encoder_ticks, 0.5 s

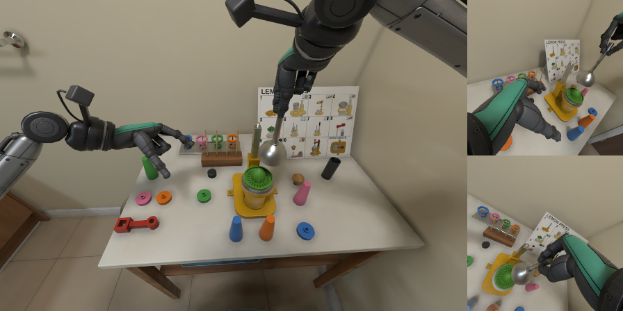R joints 103 48 -66 121 67 -105 75, 473 -136 352, 4 -1 -100, 98 -19 4, 3, tips 15 37 124, 23 52 125, 5 58 125, -10 43 56, -22 42 51. L joints 34 50 -17 119 88 -66 35, 457 101 241, -27 -69 -67, -94 35 2, 95, tips 15 8 124, 23 -102 125, 6 -102 125, -10 -41 66, -21 -39 60. Torso joints 228. Base. Camera 150 -7 524, 73 -7 -68, -8 -100 1
3223,2589,1292,3424,2807,850,2899,3,15,37,124,23,52,125,5,58,125,-10,43,56,-22,42,51,2439,2620,1850,3398,3053,1294,2448,95,15,8,124,23,-102,125,6,-102,125,-10,-41,66,-21,-39,60,228,0,0,2048

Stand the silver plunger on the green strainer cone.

3163,2576,1266,3484,2759,899,2920,0,17,51,119,22,46,123,6,50,122,-10,43,56,-22,42,51,2438,2620,1850,3398,3053,1294,2448,95,15,8,124,24,-102,126,6,-102,125,-10,-41,66,-21,-39,59,228,0,0,2048
